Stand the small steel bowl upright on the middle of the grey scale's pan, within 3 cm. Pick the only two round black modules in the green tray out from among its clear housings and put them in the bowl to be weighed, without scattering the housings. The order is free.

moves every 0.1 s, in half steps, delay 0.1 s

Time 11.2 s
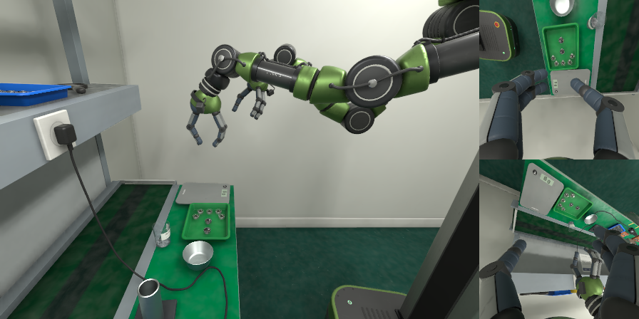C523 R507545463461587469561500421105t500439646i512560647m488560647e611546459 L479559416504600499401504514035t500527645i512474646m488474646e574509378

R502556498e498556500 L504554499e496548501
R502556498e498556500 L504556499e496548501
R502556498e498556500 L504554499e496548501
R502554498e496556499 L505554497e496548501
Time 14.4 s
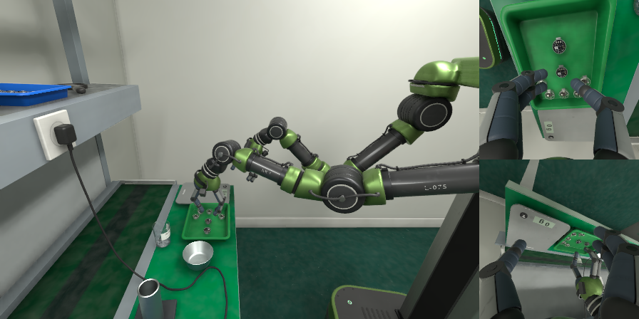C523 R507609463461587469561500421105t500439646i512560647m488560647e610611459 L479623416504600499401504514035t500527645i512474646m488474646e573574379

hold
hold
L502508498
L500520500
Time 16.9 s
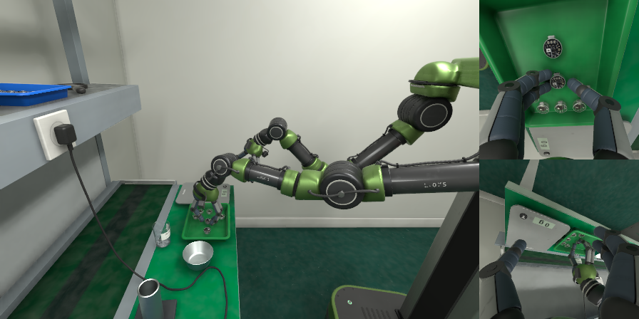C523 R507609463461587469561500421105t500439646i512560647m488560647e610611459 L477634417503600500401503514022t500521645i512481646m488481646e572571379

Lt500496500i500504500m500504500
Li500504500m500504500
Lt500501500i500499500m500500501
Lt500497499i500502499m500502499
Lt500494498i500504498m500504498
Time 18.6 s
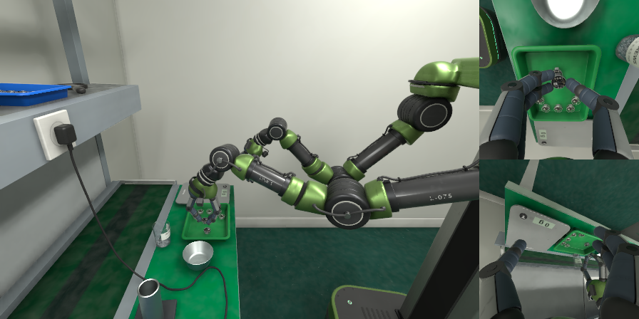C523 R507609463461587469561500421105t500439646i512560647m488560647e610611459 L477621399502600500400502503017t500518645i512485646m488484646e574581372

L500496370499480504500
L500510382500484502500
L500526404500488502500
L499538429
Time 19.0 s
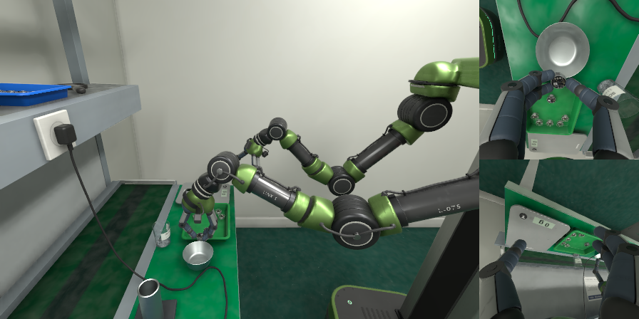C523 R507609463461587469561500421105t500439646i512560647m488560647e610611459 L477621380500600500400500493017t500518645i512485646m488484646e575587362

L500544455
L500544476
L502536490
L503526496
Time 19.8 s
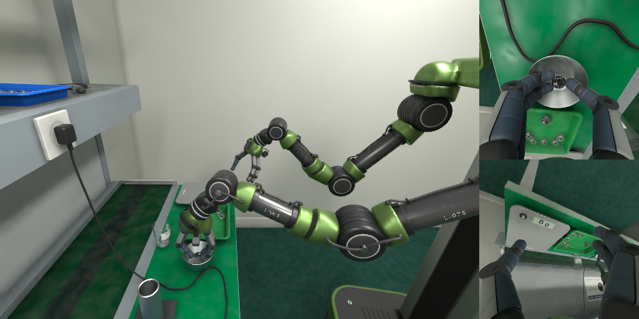C523 R507609463461587469561500421105t500439646i512560647m488560647e610611459 L476630372500600500400500490017t500518645i512485646m488484646e577592358

hold
hold
hold
L500498502
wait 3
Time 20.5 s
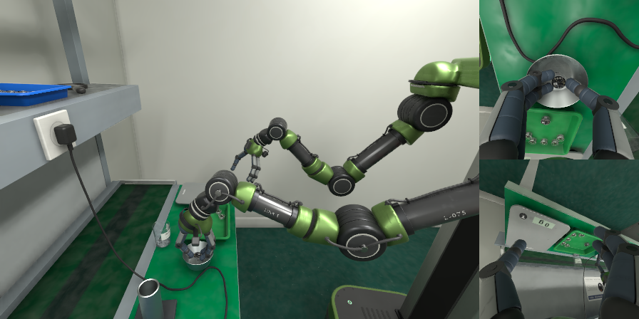C523 R507609463461587469561500421105t500439646i512560647m488560647e610611459 L476630372500600500400500490016t500518645i512485646m488484646e577592358

L502498500
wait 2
Lt500498499i500502499m500502499
Lt500499500i500501500m500501500
Lt500502500i500498500m500498500
hold
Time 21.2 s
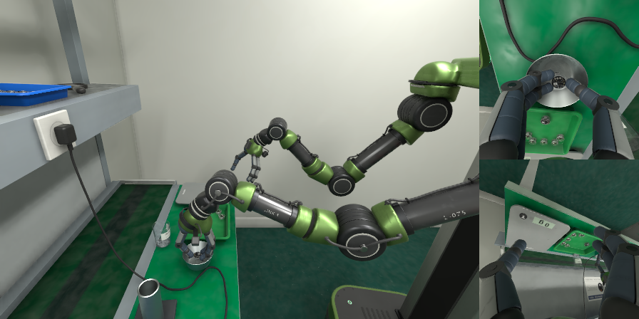C523 R507609463461587469561500421105t500439646i512560647m488560647e610611459 L476630373500600500400500490017t500519645i512484646m488484646e577591358

L502494500
L502484500
L503468505
L502448511500496500500
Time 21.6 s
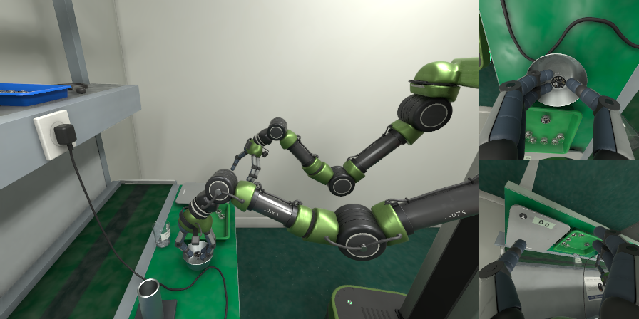C523 R507609463461587469561500421105t500439646i512560647m488560647e610611459 L476629373500600500400500490020t500520645i512483646m488483646e577591358

L505444529500490498500t500499500i500499500m500499500
L507450558501482496500t500500501i500498500m500498500
L510466587501474496500
L511484614501468496500t500501500
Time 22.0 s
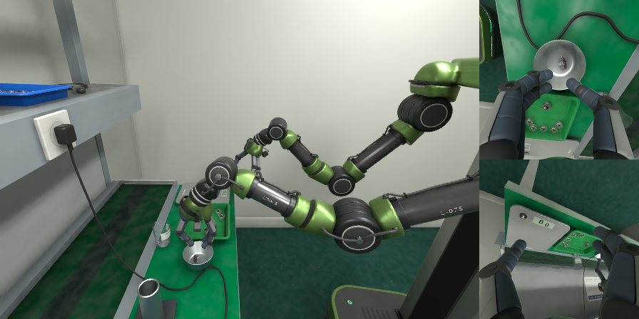C523 R507609463461587469561500421105t500439646i512560647m488560647e610611459 L476622376501600500401501486021t500520645i512482646m488482646e575588360

L512502622501468496500t500501500
L512514620500472498500i500499500
L511520602500480498500
L508520575
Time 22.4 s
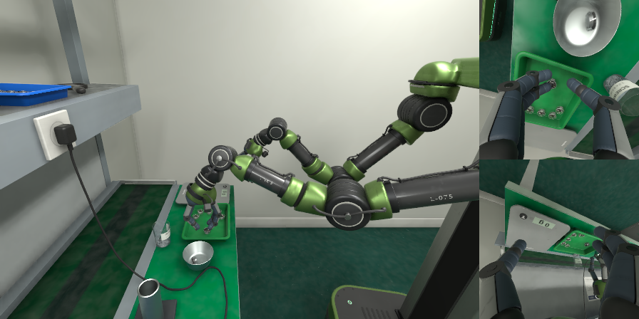C523 R507609463461587469561500421105t500439646i512560647m488560647e610611459 L478621394503600501404503471023t500521645i512481646m488481646e574581371

L507516548502492500500
L505510525502496500500
hold
hold
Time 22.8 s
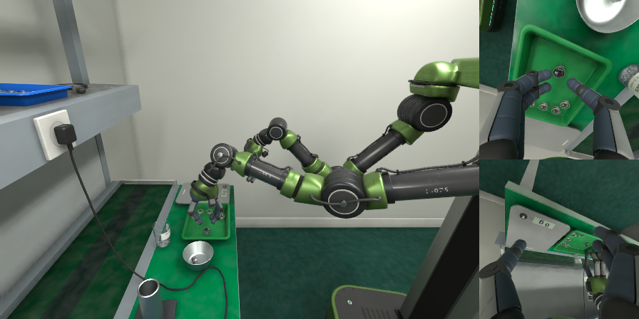C523 R507609463461587469561500421105t500439646i512560647m488560647e610611459 L478624404503600501406504465023t500521645i512480646m488481646e573576376

hold
hold
L502512500t500506500i500494500m500494500
L502526500
L504546501
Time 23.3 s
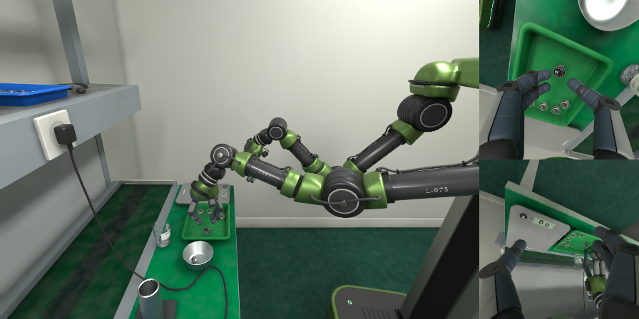C523 R507609463461587469561500421105t500439646i512560647m488560647e610611459 L478625404503600502406504465028t500523645i512478646m488478646e573575376

L504554501
L504550501
L504534499
L502518498
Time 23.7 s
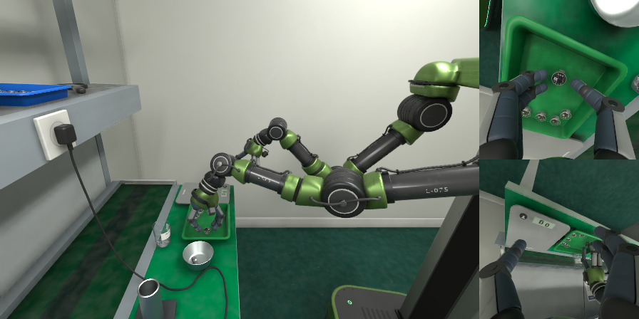C523 R507609463461587469561500421105t500439646i512560647m488560647e610611459 L478632405503600502406504465035t500527645i512474646m488475646e573576376

hold
hold
L504504499t500501501
hold
hold
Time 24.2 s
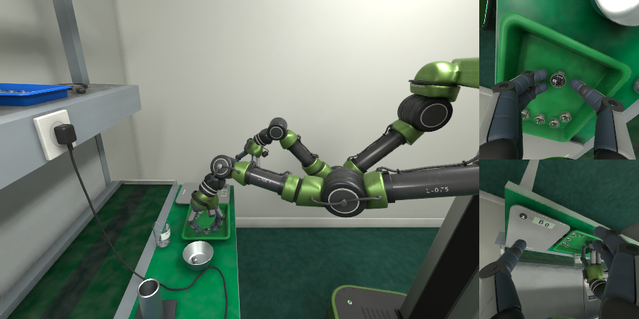C523 R508609463461587469561500421105t500439646i512560647m488560647e610611459 L478634405503600502406503465034t500525645i512474646m488475646e573575376

Lt500498501i500503500m500504500
Lt500496500i500504500m500505500
hold
Lt500495500i500504500m500505500
Li500504500m500505500
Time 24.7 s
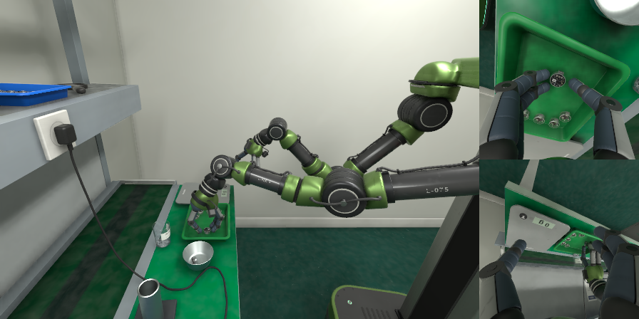C523 R507609463461587469561500421105t500439646i512560647m488560647e610611459 L478634405502600502406503465028t500523645i512478646m488479646e573576376

Lt500496500
Lt500496500i500504500m500505500
Lt500495500i500504500m500505500
hold
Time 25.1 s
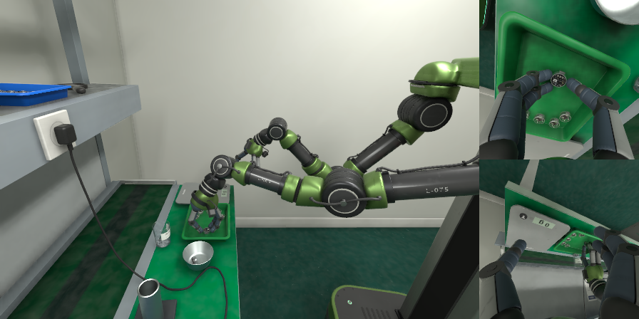C523 R507609463461587469561500421105t500439646i512560647m488560647e610611459 L478634405502600502406503465019t500519645i512482646m488484646e573576377

Lt500501500i500499500m500505500
Lt500499500i500501500m500501500
Lt500495498i500503499m500503498
Lt500493498i500505499m500504498
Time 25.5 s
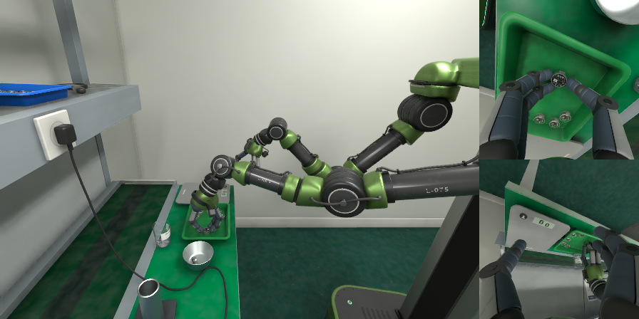C523 R508609463461587469561500421105t500439646i512560647m488560647e610611459 L478634405502600502406503465018t500519645i512482646m488486647e573576377

L507496497
L507484497
L506462491
L503438482
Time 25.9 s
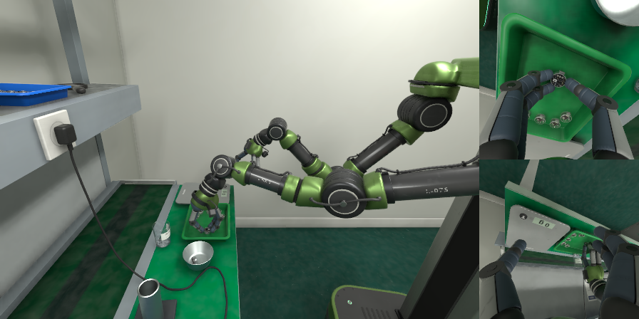C523 R507609463461587469561499421105t500439646i512560647m488560647e610611459 L478634405503600502406504465016t500517645i512483647m488487646e573576376

L501426460500500502500t500497499i500503499m500503499
L502426435
L499442406497500504500
L501460388497500504500
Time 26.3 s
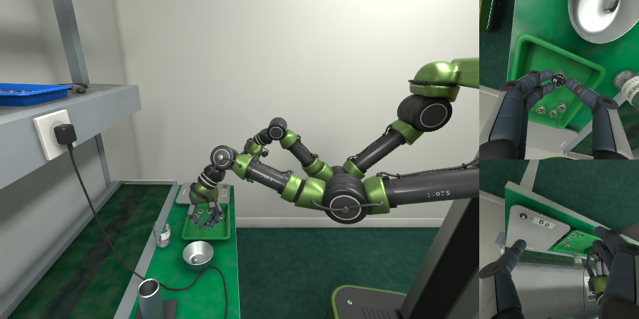C523 R507609463461587469561500421105t500439646i512560647m488560647e610611459 L478623399502600501406503465016t500518645i512483647m488487646e574579374

L500480380
L501496384
L500514402500500502500
L500526427
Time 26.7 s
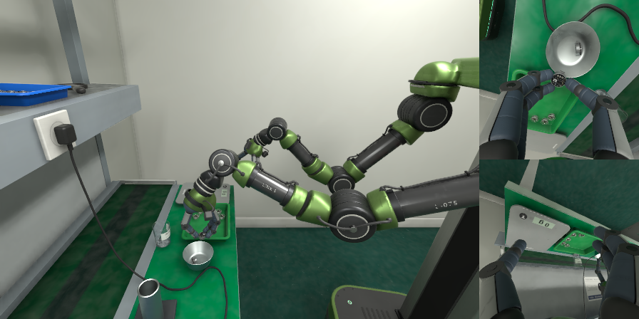C523 R507609463461587469561500421105t500439646i512560647m488560647e610611459 L478620381501600501406501465016t500518645i512483647m488487646e575585366

L501536453
L502536476
L502532488
L503524494
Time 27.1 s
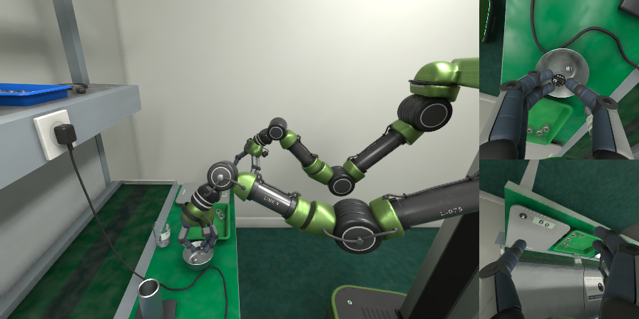C523 R507609463461587469561500421105t500439646i512560647m488560647e610611459 L478625374500600501406500465016t500518645i512483647m488487646e576589361

hold
hold
hold
L502500500
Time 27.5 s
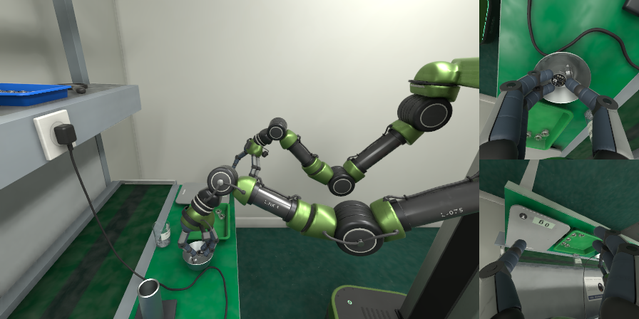C523 R507609463461587469561500421105t500439646i512560647m488560647e610611459 L478628373500600500406500465016t500518645i512483647m488487646e577590360

hold
hold
hold
hold
hold
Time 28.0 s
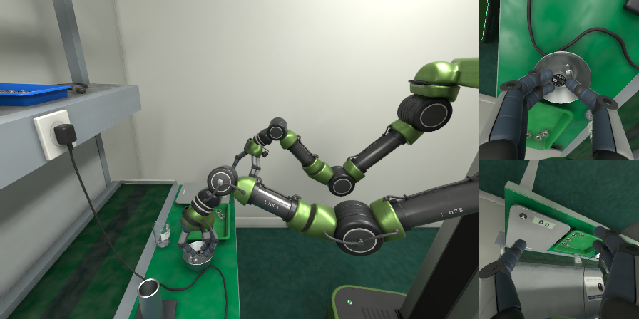C523 R507609463461587469561500421105t500439646i512560647m488560647e610611459 L478628373500600500406500465016t500518645i512483647m488487646e577590360

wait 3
Lm500502499
Lt500499500i500502500m500501500
Lt500501500i500499500m500499500
Lt500502500i500498500m500498500
Lt500502500i500497500m500498500
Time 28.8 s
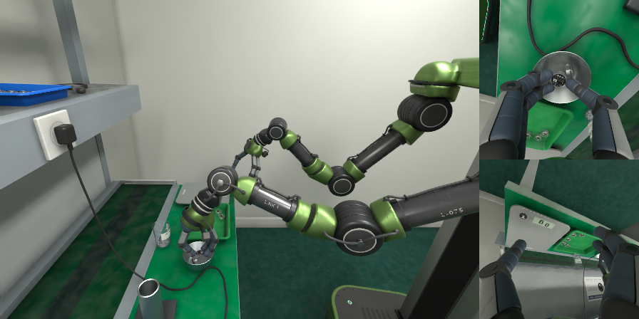C523 R507609463461587469561500421105t500439646i512560647m488560647e610611459 L478628373500600500406500465017t500518645i512482647m488486647e577590360

Lt500502500m500498500
Lt500501500
R501498492 L502492500t500499500
R497500481500498500500 L502482500t500499500
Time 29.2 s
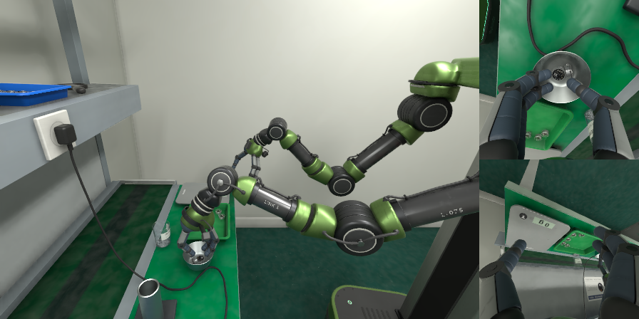C523 R507609463461587469561500421105t500439646i512560647m488560647e610611459 L478628373500600500406500465022t500521645i512480647m488484647e577590360

R489502459500496500500 L505464497m500498500
R480504435500492500500 L507446493500498500500t500501500i500501500m500497500
R471504407500488500500 L518434479500492500500m500497500
R465506385500486500500 L532428461500484500500
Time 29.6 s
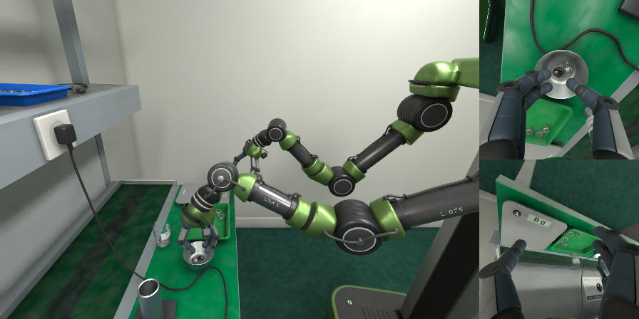C523 R506610458461587468562499422105t500439646i512560647m488560647e609611457 L478624373500600500406500465022t500520645i512480647m488482647e576590360

R460508368500484502500 L548432438500476500500
R459510362500484502500 L562436420500468500500
R458508358502484502500 L572442408500462500500
R458510358500484500500 L577444403500460500500
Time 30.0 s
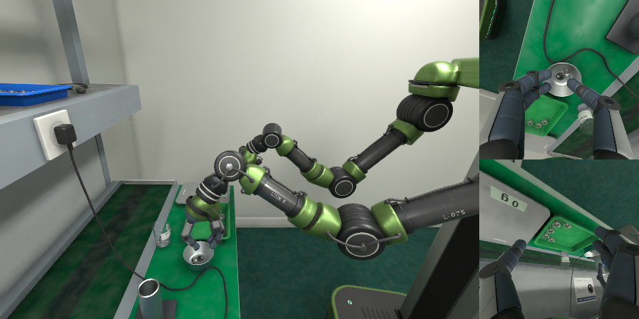C523 R500611440464587466568500427105t500439646i512560647m488560647e606608450 L484614366500600500411500455023t500521645i512480647m488480647e578592358

R456508357500482500500 L577446403498460498500
R457510360500482500500 L575448406498462498500
R458508358500482502500 L564456420498466498500
R458510358500484502500 L550466438500474498500
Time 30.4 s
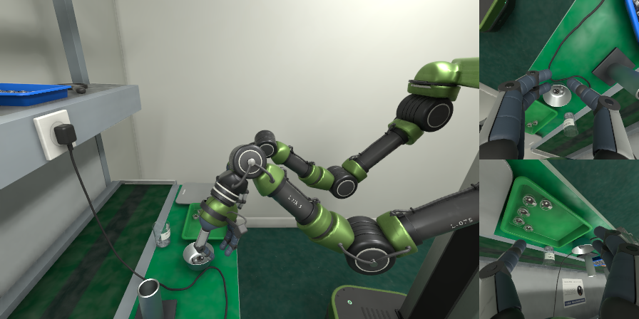C523 R493613418467587463575500434105t500439646i512560647m488560647e601603441 L495605351499600500422500438023t500521645i512480647m488480647e581597353

R458510358500484502500 L534478460500484498500
R457510360500484502500
R460508368500484502500
R464506379500486500500 L504496499498498500500
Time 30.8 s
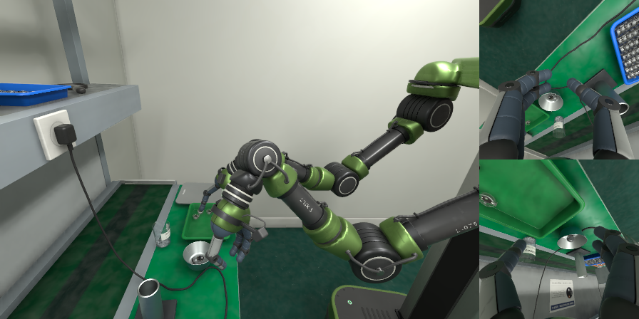C523 R486615396470587460580500440105t500438646i512560647m488560647e595594431 L501601343500600501429500429023t500521645i512480647m488480647e582598349

R472504401500488500500
R479502427
R488500455498494502500
hold
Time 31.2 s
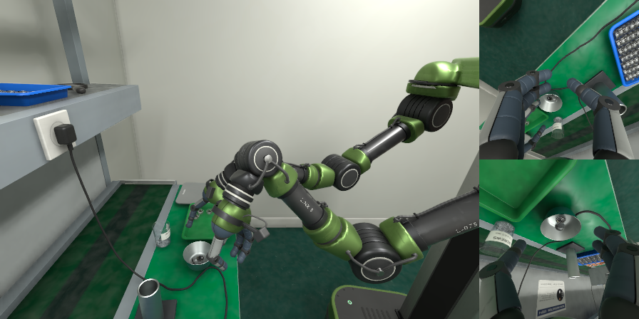C523 R481616379474587459584500446105t500438646i512560647m488560647e590583423 L501601342500600500430500429023t500521645i512480647m488480647e582598349

R500498492
hold
hold
L502498500
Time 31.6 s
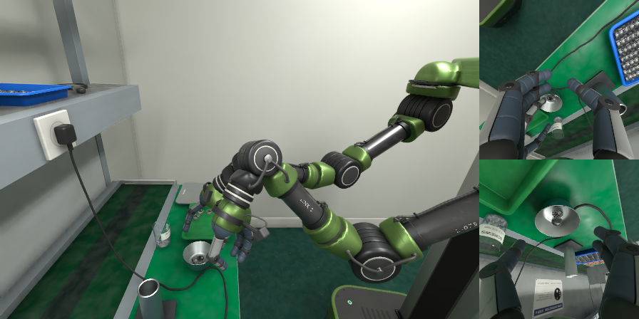C523 R480616375474586457585500447105t500438646i512560647m488560647e589581422 L501601342500600500430500429023t500521645i512480647m488480647e582598349

hold
hold
hold
R503498507
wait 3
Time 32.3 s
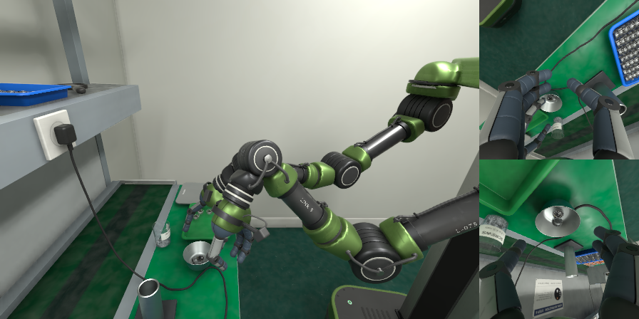C523 R480616376474586457585500447105t500438646i512560647m488560647e589581422 L501601342500600500430500429023t500521645i512480647m488480647e582598349

hold
R500508498t500503500i500497500m500497500
R499522496t500506501i500496501m500496501
R496542491t500502500i500497500m500497500
R494558489t500506501i500495501m500495501
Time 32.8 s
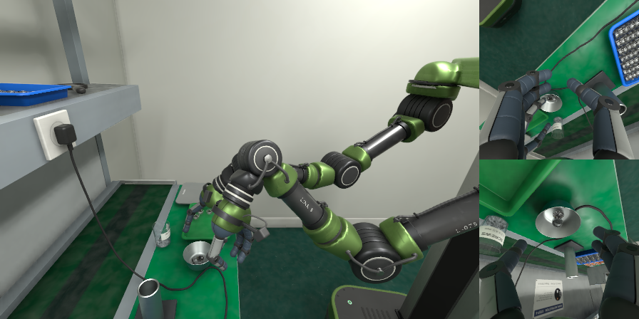C523 R479617376474587457585500447101t500441646i512559647m488559647e589581422 L501601342500600500430500429023t500521645i512480647m488480647e582598349

R496564489t500512501i500490501m500490501
R498562491t500502500i500499500m500499500
R499548494t500496499i500503499m500503499
R501534496t500492499
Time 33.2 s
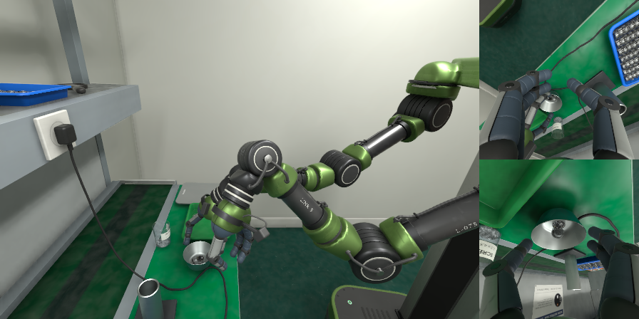C523 R478627374474587457585500447085t500449647i512552648m488552648e589579421 L501601342500600500430500429023t500521645i512480647m488480647e582598349

R502520500t500495499
hold
R504502503
hold
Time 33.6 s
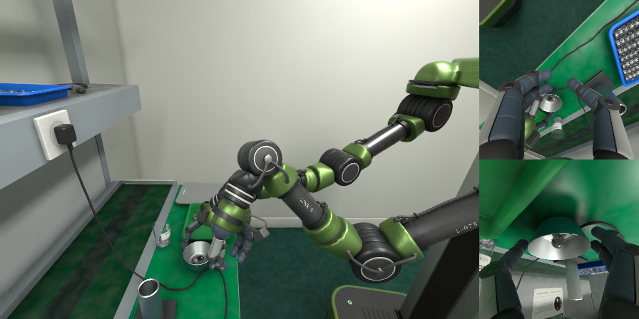C523 R478631373474587457585500448098t500442646i512557647m488557647e588577421 L501601342500600500430500429023t500521645i512480647m488480647e582598349

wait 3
R504496501
hold
hold
Rt500508500i500492500m500492500
Rt500512500i500488500m500488500
Rt500512500i500488500m500488500
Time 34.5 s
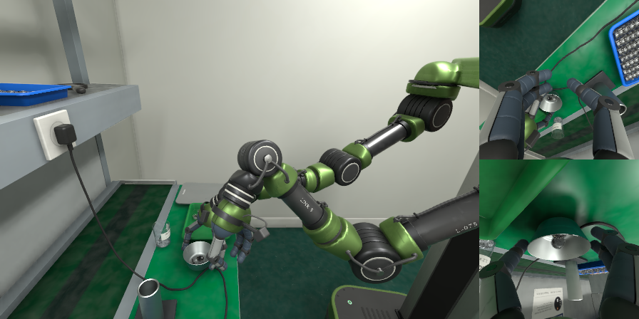C523 R478631373474586457585500447092t500445646i512554647m488554647e588577420 L501601342500600500430500429023t500521645i512480647m488480647e582598349

Rt500512500i500488500m500488500
Rt500512500i500488500m500488500
Rt500501500i500493500m500499500
Rt500503500i500499500m500496500
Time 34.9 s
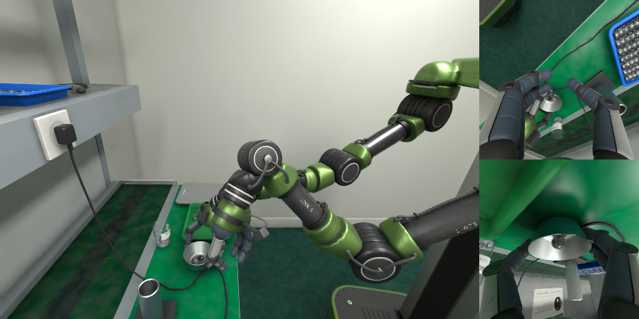C523 R478631373474586457585500447072t500454646i512541647m488545647e588577420 L501601342500600500430500429023t500521645i512480647m488480647e582598349

Rt500507500i500498500m500493500
Rt500512499i500496499m500491499
Rt500511499
R506492503t500511499i500493499m500490499
R506484503m500489499
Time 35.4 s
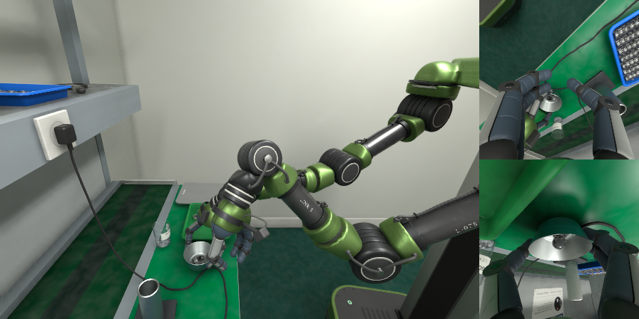C523 R478631373474586457585500447071t500456645i512542646m488545646e588577420 L501601342500600500430500429023t500521645i512480647m488480647e582598349

R505472505
R502456509
R500442522
R496432542
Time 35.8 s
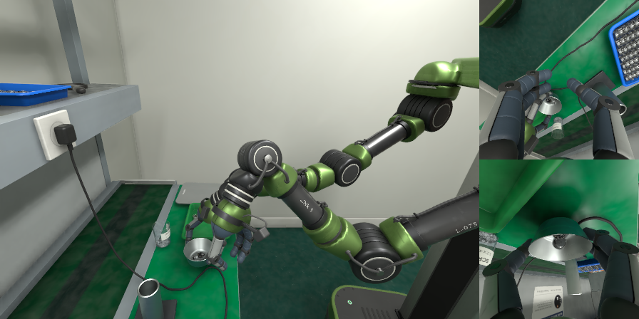C523 R478627374474586457585500447070t500456645i512542646m488545646e588578421 L501601342500600500430500429023t500521645i512480647m488480647e582598349

R493436568500504500500
R488448595500506500500
R486464615500508500500
R484480631500512500500
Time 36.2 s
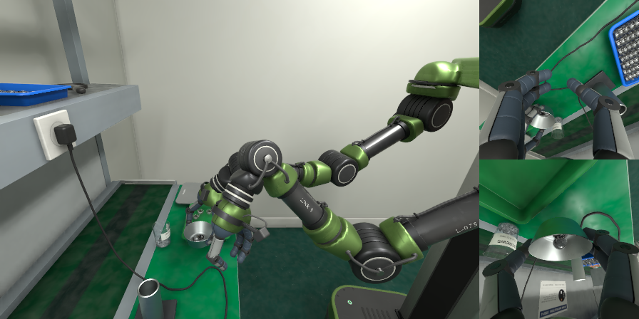C523 R476618384473586458584500446070t500456645i512542646m488545646e588580425 L501601342500600500430500429023t500521645i512480647m488480647e582598349

R484490637500514500500
R482494641500516500500
R481496643500516500500
R481498643500516500500
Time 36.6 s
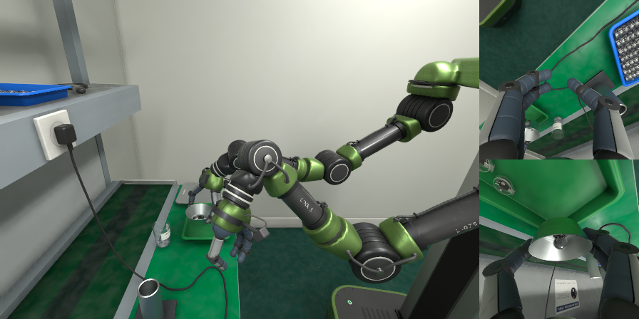C523 R473617405470587460580500440070t500456645i512542646m488545646e588584434 L501601342500600500430500429023t500521645i512480647m488480647e582598349

R481496643500516500500
R481498643502516500500
R481498643502516500500
R481498643500516500500
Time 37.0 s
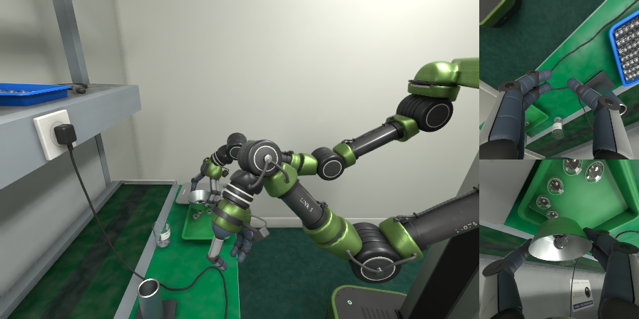C523 R470617426467587463575500433070t500456645i512542646m488545646e586585443 L501601342500600500430500429023t500521645i512480647m488480647e582598349

R482500639500514500500
R483506635500512500500
R485514621502510500500
R488522608
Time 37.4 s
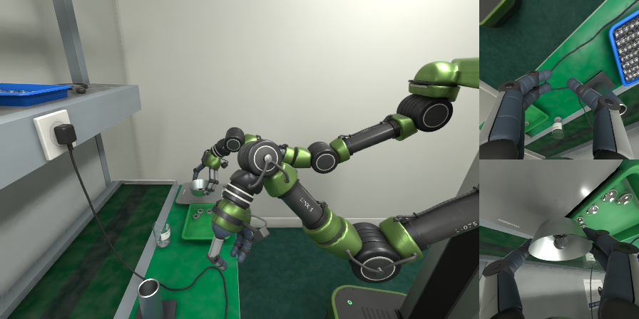C523 R466617445465587465570500429070t500456645i512542646m488545646e584583452 L501601342500600500430500429023t500521645i512480647m488480647e582598349

R490524584
R494522562
R499514540500502502500
R500506520
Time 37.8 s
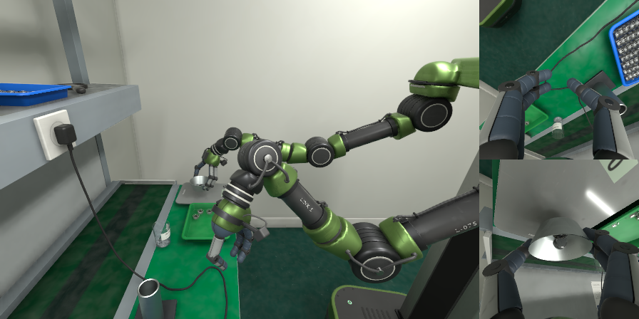C523 R464621460464587466568500427070t500456645i512542646m488545646e583580459 L501601343500600500430500429023t500521645i512480647m488480647e582598349

hold
hold
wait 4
R502498498
hold
